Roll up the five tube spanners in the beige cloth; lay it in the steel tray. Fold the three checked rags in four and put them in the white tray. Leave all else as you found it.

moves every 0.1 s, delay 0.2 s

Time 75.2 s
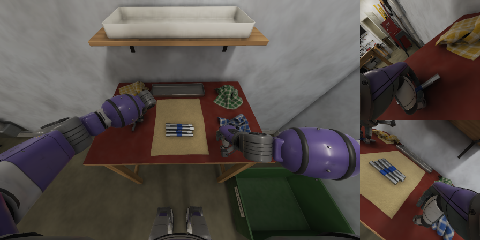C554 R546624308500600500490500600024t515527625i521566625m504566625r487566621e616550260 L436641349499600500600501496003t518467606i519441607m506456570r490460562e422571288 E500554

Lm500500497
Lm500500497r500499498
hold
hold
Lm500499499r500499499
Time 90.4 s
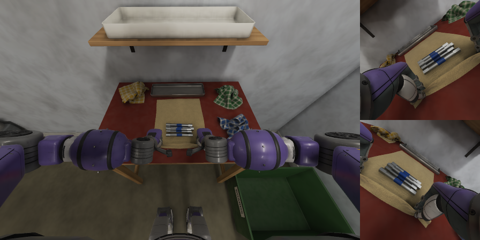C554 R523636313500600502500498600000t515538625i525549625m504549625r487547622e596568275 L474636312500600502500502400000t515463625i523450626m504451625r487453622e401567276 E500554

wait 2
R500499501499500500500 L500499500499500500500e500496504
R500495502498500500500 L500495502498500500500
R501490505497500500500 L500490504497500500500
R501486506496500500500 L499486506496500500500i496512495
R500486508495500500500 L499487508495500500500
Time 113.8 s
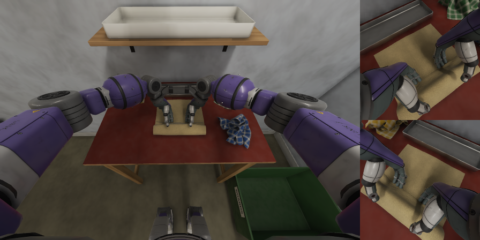C554 R512630341482576437485561578068t515505625i521589625m504588625r487587622e572558297 L485630341518576437485439422067t515494625i521412626m504412625r488414622e425557298 E500554

R500498493515500500500r500507499 L500498492515500500500m500499500
R500498492515500500500r501500500 L500498492515500500500r500501500
R500498491515500500500r500497500 L500498491515500500500r500504500
R500499491516499500500r500496500 L500499491515500500500
R500500492516499500500e514504489 L500501492516500500500e487504489
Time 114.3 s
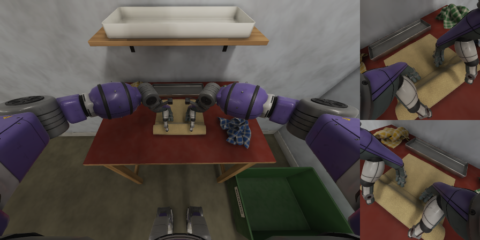C554 R512629337482590460486538592080t515499624i521594625m504595625r487599621e584558291 L485629337517590460485463409081t515501624i521406625m504405625r488401621e413556292 E500554

R500502493516500500500e511506488 L500502493516500500500
R500504494515500500500e509510487 L500503494516500500500
R500504494515500501500e508513486 L500504494516500500500
R500505493516500500500e507515485 L501505493515500500500
R500504494516500500500 L500504495515500500500
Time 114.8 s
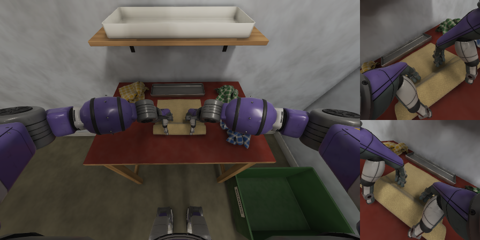C554 R512630335483598487485510598080t515499624i521594625m504595625r488595621e590561285 L485630335517598487485490402080t515501624i521406625m504405625r488405621e406559286 E500554

R500504494516500500500 L500504495516500500500
R500505494515500500500 L500505494516500500500
R500504495513500500500 L500504494513500500500
R500503497510500500500 L500503496510500500500
R500502498506500500500
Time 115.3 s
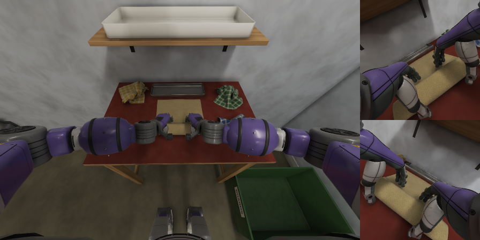C554 R512632332482597515485483597080t515499624i521594625m504595625r488595621e593569277 L485632332518597515485517403080t515501624i521406625m504405625r488405621e404567278 E500554

L500501500502500500500
hold
hold
R500500501t500502500i500498500m500498500r500497500 L500500501t500498500i500502500m500502500r500503500
R500500502501500500500t500508500i500493500m500492500r500491500 L500500502501500500500t500492500i500508500m500508500r500509500
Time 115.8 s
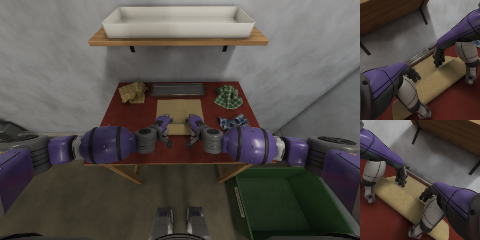C554 R512633331482595524485473595080t515499624i521594625m504595625r488595621e593572273 L485633332518596524485526405080t515501624i521406625m504405625r488405621e404570275 E500554

R500500503t500512500i500488500m500488500r500487500 L500500503t500488500i500512500m500512500r500513500
R500501503501500500500t500512500i500488500m500488500r500487500 L500501502501500500500t500488500i500512500m500512500r500513500
R500500503501500500500t500511500i500488500m500488500r500488500 L500500502501500500500t500489500i500512500m500512500r500512500
R500500502501500500500t500511500i500488500m500488500r500488500 L500500502501500500500t500489500i500512500m500512500r500512500
R500500503501500500500t500510500i500488500m500488500r500488500 L500500503502500500500t500490500i500512500m500512500r500512500
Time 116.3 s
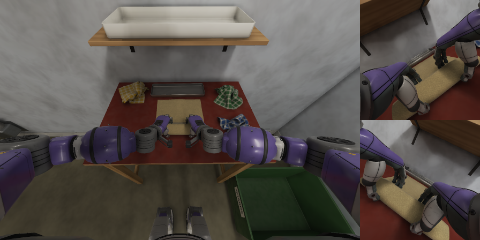C554 R512633333482595525485472595057t515510624i521582625m504582625r488581621e593572274 L485633333518595525485528405056t515489624i521418625m504418626r488419621e404571275 E500554

R500501503501500500500t500510500i500494500m500493500r500496500 L500501503t500490500i500506500m500505500r500504500
R500502503501500500500t500498500i500493500m500495500r500496500 L500502503t500502500i500506500m500506500r500504500
R501503502501500500500t500502499i500496499m500498499r500496500 L499503503501500500500t500499499i500504499m500502499r500505500
R501503503501500500500t500507499i500493499m500497499r500494500 L499503503t500493499i500506499m500504499
R501502503t500511499m500497499 L499503503t500489499i500506499m500503499
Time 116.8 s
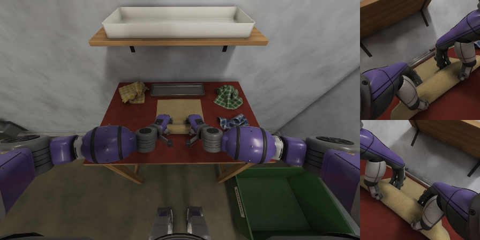C554 R512632334482595527485470594043t516514625i521573626m504571626r488570621e593573274 L485632334518595527485530406042t515485625i521428626m504429626r488430621e404571275 E500554

hold
L500502501
R501503501i499494499 Lm500503499r500502500
R500501501501500500500t500506499i500495499m500497500r500497500 L500501501501500500500t500494499i500504499m500503499r500504500
Rm500497500 L500500500i500504499m500503499e501498502
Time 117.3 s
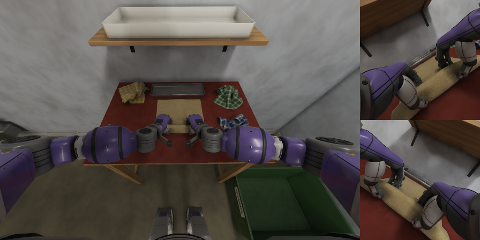C554 R512633335482594528485470594032t516521624i521568625m504568625r488565621e593573274 L485633335518594528485530406032t516479624i521433625m504432625r488435621e404571275 E500554

Rm500497500r500497500 Lm500503500
Rt500504500i500497500m500497500r500497500 Lt500497500i500503500r500502500
Lt500497500m500502500
Rt500504500i500497500m500498500r500498500 Lt500496500i500503500m500502500r500502500
Rt500504500i500496500m500497500r500497500 Lm500502500r500502500
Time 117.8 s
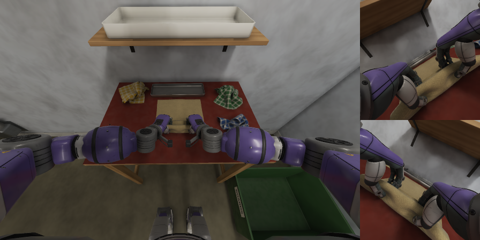C554 R512633335482594529485469594023t516526624i521563625m504564625r488561621e592573273 L485633335518594529485531406023t516474624i521437625m504436624r488439621e405571275 E500554

Rt499503500 Lt500496499i500504499m500502500r500502500
Rt499502500r500497500 Lt500497500i500503500r500502500
Rm500498500r500497500 Lt500499500r500502500
Li500502500
Lm500501501r500502500
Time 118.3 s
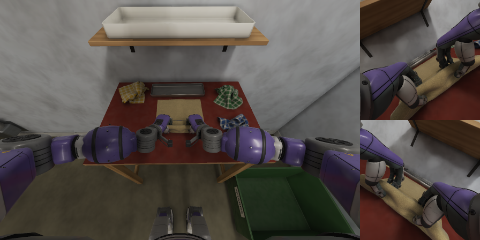C554 R512633335482594529485469594020t516526624i521562626m504561625r488557621e592573273 L485633335518594528485531406020t516473624i521438625m504439624r488442621e405571275 E500554

Rr500498500
Lt500499500
Rt500502500 Lr500501500
hold
Li500502500m500501500r500501500
hold
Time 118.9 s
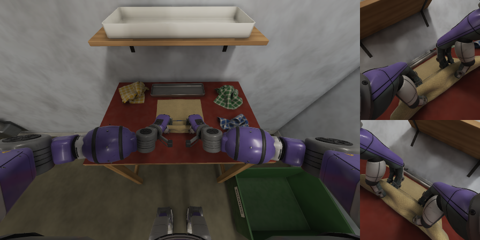C554 R512633335482594529485469594020t515526625i521561625m504559625r487555622e592573273 L485633335518594529485531406020t516474624i521438625m504439625r488444622e405571275 E500554

hold
Lr500501500
hold
hold
Lr500501500
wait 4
Rt500507498i500495499m500498500 Lt500494499i499504499m500502499
Rt500511498i499493499m500497500 Lt500490498i499506498m500503499
hold
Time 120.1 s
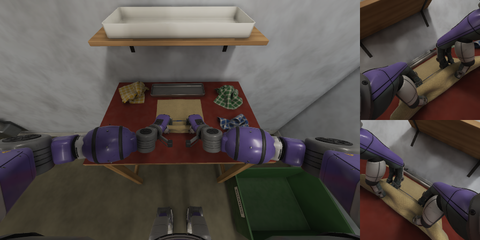C554 R512633335482594529485469594020t516525625i521561625m504559625r487555622e592573273 L485633335518594528485531406020t516475624i521439626m504440625r488445622e405571275 E500554

Rt500511498m500498499r500498500 Lt500490498i500506498
Rt500509498i500494498m500498499r500498500 Li500505499r500501500
Ri500493498r500498500 Lm500501500
Rm500498500 Lt500493499r500501500
Li500505499m500501500r500501500
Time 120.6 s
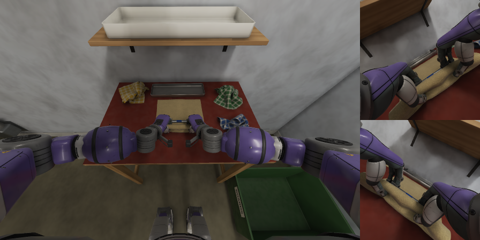C554 R512633335482594529485469594012t515530624i521559626m504556624r487553622e592573273 L485633335518594528485531406013t516470624i521441625m504443624r488446622e405571275 E500554

Rr500499500 Li500506499m500501500r500501500
Rt500509498i500493498r500498500 Lt500492498r500502500
Rm500498499 Li500507498m500502500
hold
Ri500492498
Lt500491498i499507498m500502499r500501500
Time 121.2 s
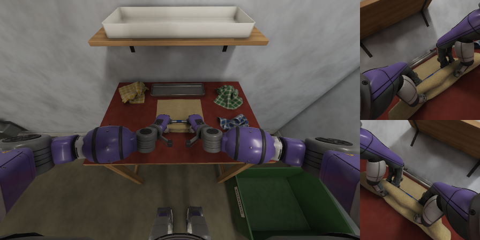C554 R512633335482594529485469594012t515530624i521559626m504556625r487552622e592573273 L485633335518594528485531406012t516470624i521441626m504444625r488448622e405571275 E500554

hold
hold
Rt500510498 Li500507498
hold
R500499500498500500500 L500499501498500500500
R499498501496500500500m500498500 L500498501496500500500
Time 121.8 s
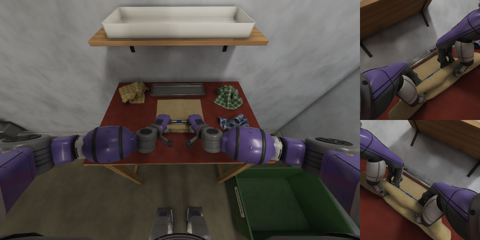C554 R512633335482594529485469594012t516530624i521559626m504555625r487552622e592573273 L485633335518594528485531406011t515470624i521442626m504445625r488449622e405571275 E500554

R499496502493500500500r500498499e500489511 L500496502493500500500
R499494503490499500500m500497499 L500495503490500500500
R500495505489499500500i499491497 L501495505489500500500
R500498506489500500500 L501498506489501500500
R500500507489500499500 L500500506489501500500
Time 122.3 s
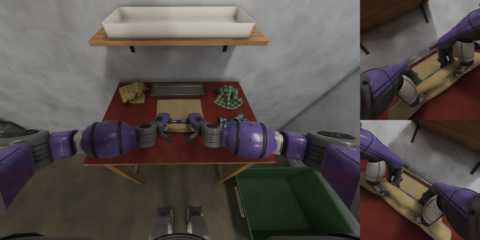C554 R512632335482596520486478596012t516530625i521559626m504555625r487551622e593569277 L485632336518596519486522404011t515470624i521442626m504445625r488449622e404568278 E500554

R500500507489500499500 L500500507489500500500
R500500506491500500500 L500500506491500500500
R500500505493500500500 L500500505493500500500
R500500503496499500500 L500500502496500500500
hold
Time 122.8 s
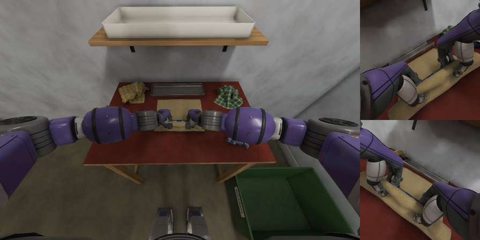C554 R512631338482598501486496599011t516530625i521558626m504555625r487551622e591564283 L485631338518598501485504401011t516470624i521442626m504445625r488449622e406563284 E500554

R500500500 L500500500
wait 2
Ri500493498m500499500r501500500 Lt500492498
Rt500503499i500500499m500506501r500507501 Lt500498499i500499499m500495500r499492501
Rt499493500i500512500m500516501r500515500 Lt500508500i500488500m500485501r499481501
Rt499488500i500517499m500515500r500526500 Lt499513500i500483499m500484500r500479500
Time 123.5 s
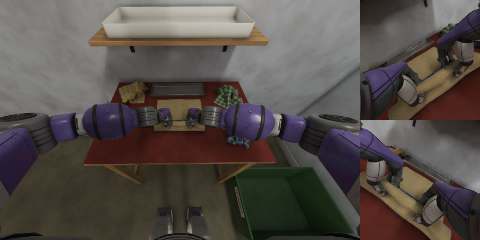C554 R512631339482598497485500599011t516530625i521558626m504555625r487551622e590563284 L485631339518598497485500401011t516470624i521442626m504445625r488449622e407562285 E500554

Rt499486500i500518500m500516500r500519499 Lt499514501i500483500m500484501
Lm500491500r501490499
Rt500497500i500503500r500503499 Lt500503500i500497500
hold
hold
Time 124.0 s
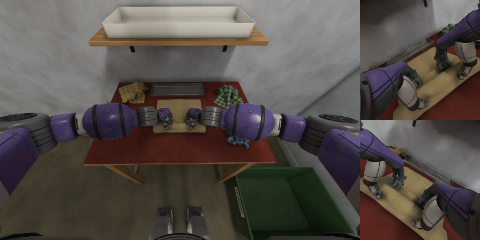C554 R512631339482598497485500599043t515517624i521577626m504574625r487576622e590563284 L485631339518598497485500401043t514483625i521423625m504426625r487427622e407562285 E500554

Ri500499500
hold
hold
hold
Rm500501500
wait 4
Rm500501499
hold
hold
Rm500500501
Rm500499501
hold
hold
R500493500 L500493500
R500486501 L500486501
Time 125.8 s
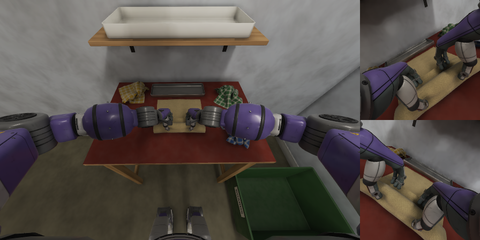C554 R512631339482598497485500599044t515517625i521576625m504577625r487576621e590563284 L485631339518598497485500401045t515483624i521423625m504424625r488424622e407562285 E500554

R501479505500501500500 L499480504500500501500e497487506
R502478508500501499500 L497478509500499502500e499485508
R506485517500502497500 L494484517500498503500e502487509
R509493525500504495500 L491493525500496504500
R510499530500505495500e489493512 L489500529500496505500
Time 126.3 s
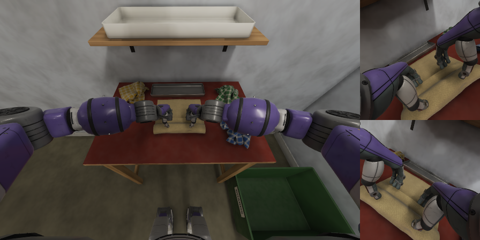C554 R512624340483598498486500599044t515517625i521576625m504576625r487576621e591560285 L485624340517599498486500401044t515483624i521423625m504424625r488423622e406557287 E500554

R511500532501504495500e488493512 L489500532500496506500
R511501531501504494500e487494511 L488500531501495506500
R512501531501505494500 L489501531501495506500
R511500532501505494500 L488501531501495505500
R511502532501504495500 L489502531500496505500
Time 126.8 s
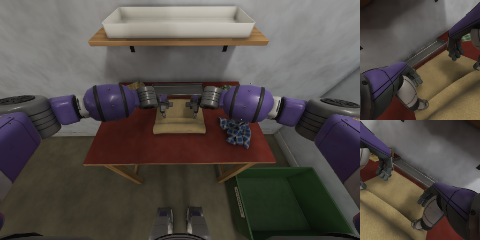C554 R518623355492600499493501600044t515517625i521576625m504576625r487576621e586556291 L479623355508600499493499400044t515483624i521423625m504424625r488423622e411554292 E500554

R508504532501503496500 L491504531501497504500
R505507531 L495506531501498503500
R502510531501501499500 L498509531
R501511531 L500511531e527502510
R500514528 L500514529501500500500e529504509
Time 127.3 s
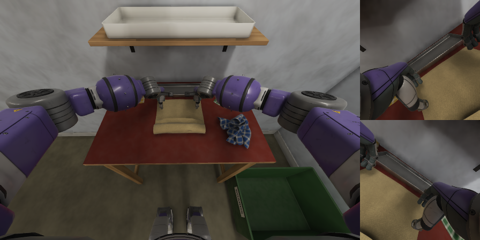C554 R523624372499600500499500600044t515517625i521576625m504576625r487576621e576556296 L474625371500600500500500400044t515483624i521423625m504424625r488423622e420554297 E500554

R499516524 L500516524e528506506
R500517514 L500517514e521508502
R500515506 L500516506501500500500e514508500
R501511501 L500511501e507505499
R499505501 L500505500
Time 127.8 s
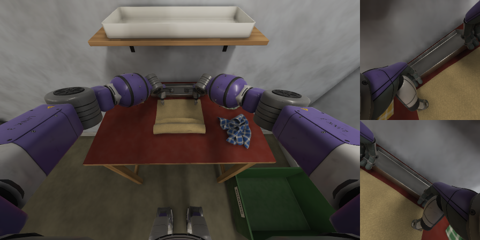C554 R523632384500600500500500600044t515517625i521576625m504576625r487577621e562558300 L474632384500600500500500400044t515483624i521423625m504424625r488423622e435557301 E500554

R500505500 L500504500
R500505499 L500506499
R500504499 L500505499
R500503500 L499503500
hold
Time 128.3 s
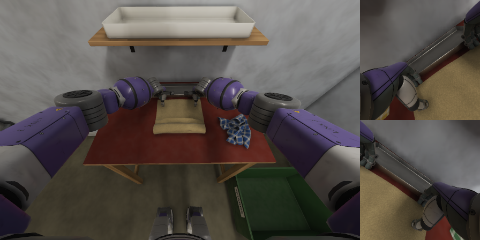C554 R523636385500600501500499600044t515517625i521576625m504576625r487577621e559560299 L474636385500600501500501400044t515483624i521423625m504424625r488423622e437558300 E500554

hold
R500502499t501503500i500497500m500497500r500498500 L500501499t500496500i500503500m500502500r500503500
R500502498t501506500i500495500m500495500r500495500 L500501498t500494500i500505500m500505500r500505500
R500502496i500495500m500495500 L500501497r500505500
R500502496i500495500m500495500r500496500 L499501496t500495500i500505500m500505500r500506500
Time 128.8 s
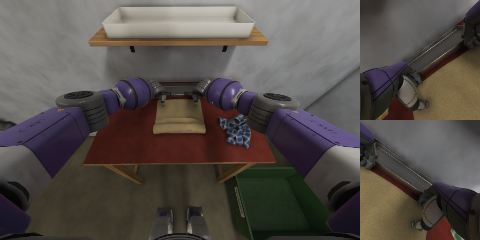C554 R523636385500600501500499600043t514517625i521576625m504576625r487576621e559560300 L474636385500600501500501400044t515483624i521424625m504424625r488424622e437559300 E500554

R500502497t501505500i500495500m500495500r500496500 L500501496501500500500t500495500i500505500m500505500r500506500
R500502497t501504500i500495500m500495500r500496500 L500501497t500496500i500505500m500505500r500506500
R501502496t501505500i500494500m500495500r500496500 L500501497t500496500i500505500m500505500r500506500
R501502496501501500500t501505500i500494500m500495500r500496500 L499501497t500496500i500505500m500505500r500506500
R501502496t500504500i500494500m500495500r500496500 L500501497t500496500i500505500m500505500r500506500
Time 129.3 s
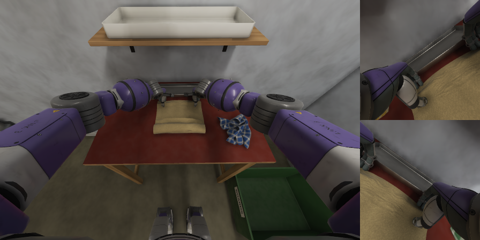C554 R523636383500600501500499600029t514524624i521568626m504568625r487569621e561561299 L474636383500600502500502400029t515476624i521431625m504432625r488433622e435559300 E500554

R500502496t500504500i500494500m500495500r500496500 L500501497t500496500i500505500m500505500r500506500
R500502496t500504500i500494500m500495500r500496500 L500501496t500496500i500505500m500505500r500506500
R501502496t501504500i500494500m500495500r500496500e504497500 L500501496t500496500i500505500m500505500r500506500
R501502496t501504500i500493500m500495500r500496500 L499501496t500496500i500505500m500505500r500506500
R501502497t501504500i500493499m500495500r500496500 L500501497t500496500i500506500m500505500r500506500
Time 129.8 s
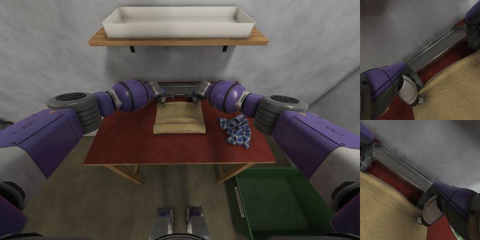C554 R523636381500600502500498600014t514531624i521559626m504560625r487563621e564561298 L474636381500600502500502400016t515469624i521438626m504439625r488442622e433559299 E500554

R500502497t500504500i500493499m500495500r500496500 L500501498t500496500i500506500m500505500r500506499
Rt500504500i500493499m500495500r500496500 Lt500496500i499506500m500505500r500506499
Rt500504500m500495500r500496500 Lt500495500i499506499m500505500
Rt500505500m500495500r500496500 Lt500495500i500507499m499505500
R501502500t501502500m500499500r500495500 Lt500494500m500505500
